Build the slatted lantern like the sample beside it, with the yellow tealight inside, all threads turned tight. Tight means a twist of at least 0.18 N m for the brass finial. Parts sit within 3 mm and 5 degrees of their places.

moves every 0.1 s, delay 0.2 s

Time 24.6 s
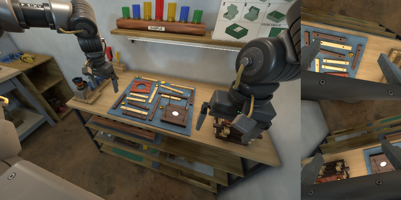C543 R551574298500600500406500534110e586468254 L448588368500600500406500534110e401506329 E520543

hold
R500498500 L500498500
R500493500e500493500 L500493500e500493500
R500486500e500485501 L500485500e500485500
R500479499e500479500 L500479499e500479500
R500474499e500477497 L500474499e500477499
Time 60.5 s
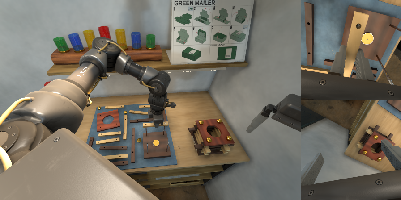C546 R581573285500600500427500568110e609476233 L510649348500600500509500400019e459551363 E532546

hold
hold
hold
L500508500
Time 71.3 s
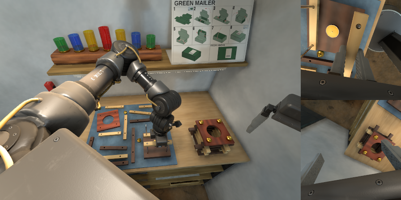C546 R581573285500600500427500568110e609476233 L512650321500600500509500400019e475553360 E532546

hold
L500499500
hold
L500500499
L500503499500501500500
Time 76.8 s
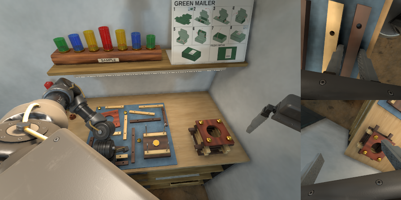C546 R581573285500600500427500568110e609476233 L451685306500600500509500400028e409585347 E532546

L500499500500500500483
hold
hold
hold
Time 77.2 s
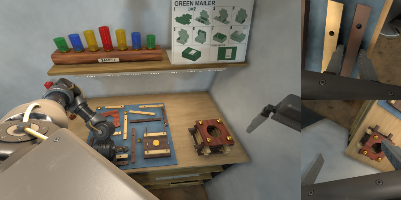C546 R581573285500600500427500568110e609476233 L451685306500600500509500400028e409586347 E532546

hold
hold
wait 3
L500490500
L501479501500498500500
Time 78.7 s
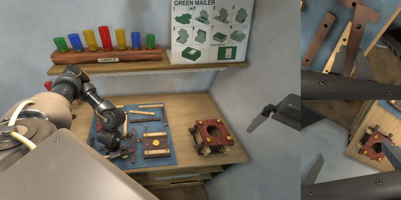C546 R581573285500600500427500568110e609476233 L460669313500600500540500408019e422574356 E532546

L519483515500480500500
L520483515500480500500e517478508
L519483515500480500500
L519483515500480500500
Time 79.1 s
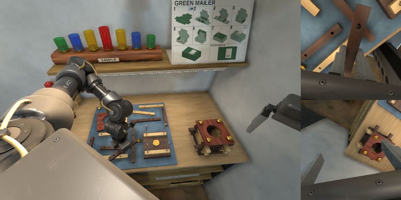C546 R581573285500600500427500568110e609476233 L468662320500600500565500424019e429567360 E532546

L519483515500480500500
L519483514500480500500
L518483515500480500500
L519483515500480500500
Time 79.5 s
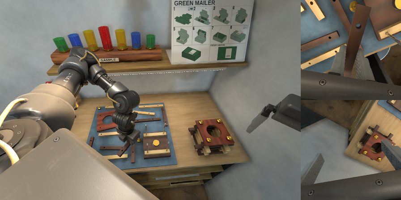C546 R581573285500600500427500568110e609476233 L475655326500600500584500446019e434558362 E532546

L519484513500480500500
L520486512500480500500
L522489509500480500500
L523491506500481500500e522489501
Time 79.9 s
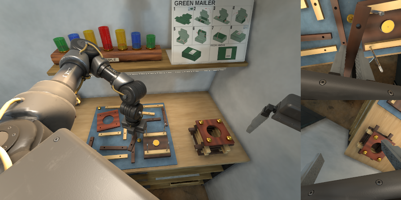C546 R581573285500600500427500568110e609476233 L483647332500600500596500473019e439551363 E532546

L522495503500483501500
L519498500500486500500
L512499499500491500500
hold
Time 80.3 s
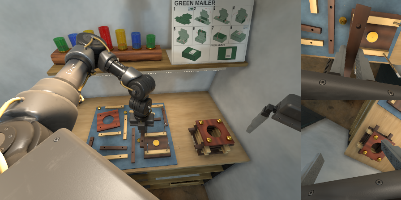C546 R581573285500600500427500568110e609476233 L493644335500600500600500500019e447547364 E532546

hold
hold
hold
L501501499
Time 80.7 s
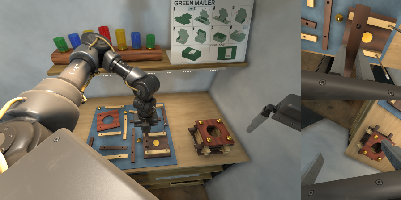C546 R581573285500600500427500568110e609476233 L496644335500600500600500508019e450547364 E532546

L502502498
L502503498
L501504499
L500505500
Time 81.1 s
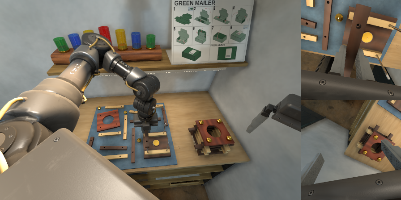C546 R581573285500600500427500568110e609476233 L496644334500600500600500508019e451548364 E532546

L499505500
L500505500
L500505499
L500505499
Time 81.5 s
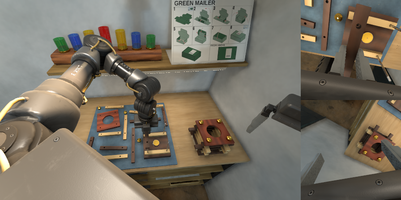C546 R581573285500600500427500568110e609476233 L496646334500600500600500508019e451549364 E532546

L500505500
L500505500
L500505500
L500505500
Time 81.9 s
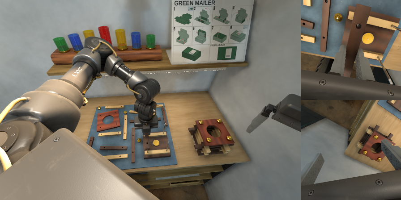C546 R581573285500600500427500568110e609476233 L496648334500600500600500508019e451551364 E532546

hold
hold
hold
L500507500
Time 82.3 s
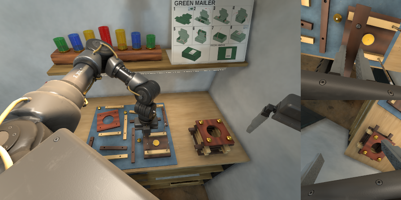C546 R581573285500600500427500568110e609476233 L496650334500600500600500508019e451553364 E532546

L500517500
L500530500
L500539500
L500541500e503529496
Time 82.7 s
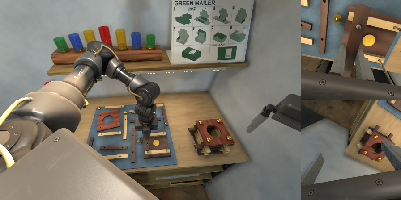C546 R581573285500600500427500568110e609476233 L496653334500600500600500508019e452555364 E532546

L500537500e502525496
L500527500e501520496
L500516499501500499510e500511498
L500506499500500499509e499504499
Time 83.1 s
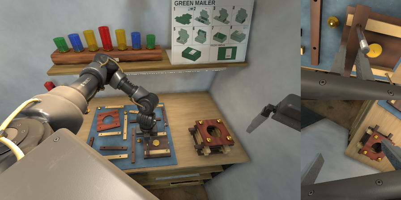C546 R581573285500600500427500568110e609476233 L496670334499600500600501508019e453567362 E532546

hold
hold
hold
hold
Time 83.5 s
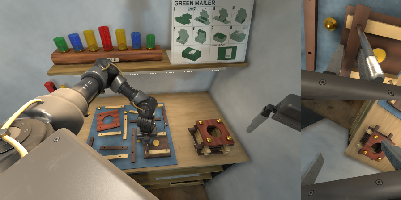C546 R581573285500600500427500568110e609476233 L496674334500600500600500508028e453570362 E532546

L499489500
L496479500
L480477500500500500503
L461483499
L449493499
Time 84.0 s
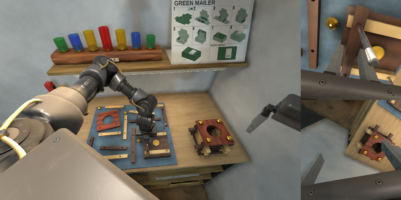C546 R581573285500600500427500568110e609476233 L496670334501600500600499508028e451567362 E532546

L443502500
L441506500e440499487
L442506499e439498482
L444505499e433503474
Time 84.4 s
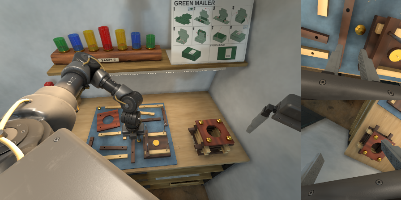C546 R581573285500600500427500568110e609476233 L476666334500600500600500508031e431564361 E532546

L443506499
L442506500501501500500
L442506500
L442506500
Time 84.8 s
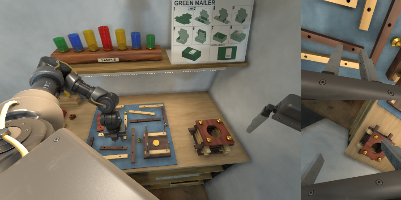C546 R581573285500600500427500568110e609476233 L452668334500600499600500508031e403564351 E532546

L443506500
L443506499
L445505499
L456504500
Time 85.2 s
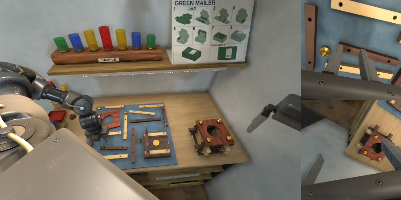C546 R581573285500600500427500568110e610476233 L428671334501600500600499507031e381560334 E532546

L469503500
L485501500
hold
hold
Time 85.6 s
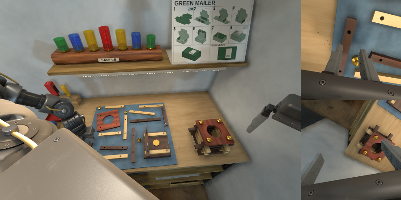C546 R581573285500600500427500568110e610476233 L409673334501600500600499507031e370556322 E532546

hold
hold
L500504497
L501509493
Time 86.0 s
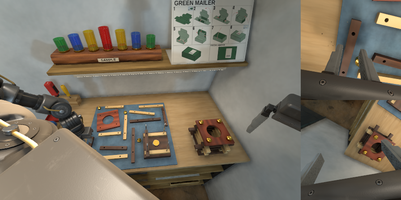C546 R581573285500600500427500568110e609476233 L408673334500600500600500507031e369555321 E532546

L501513489
L502516488500501500500
L501517491
L501516496
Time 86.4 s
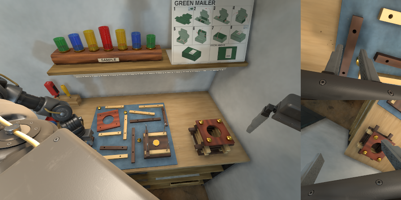C546 R581573285500600500427500568110e609476233 L408675332500600500600500507031e371556323 E532546

L500513499
L500510500
hold
hold
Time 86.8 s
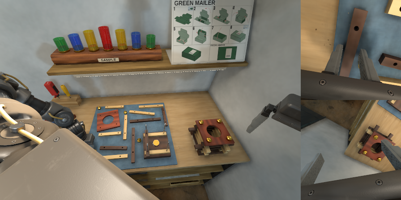C546 R581573285500600500427500568110e609476233 L409683329500600500600500506031e374560326 E532546

L500500499
L500500499500500500480
L500500500
hold
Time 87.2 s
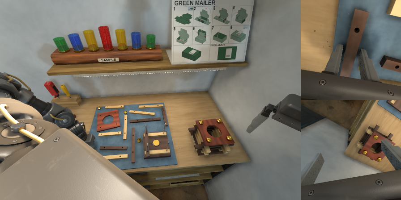C546 R581573285500600500427500568110e609476233 L408684329500600500600500506031e375561327 E532546

hold
hold
hold
hold
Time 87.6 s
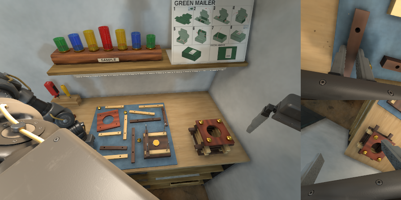C546 R581573285500600500427500568110e609476233 L408684329500600500600500506019e375561327 E532546

hold
L501490500
L505479500
L518470501
L533467502
L543467504
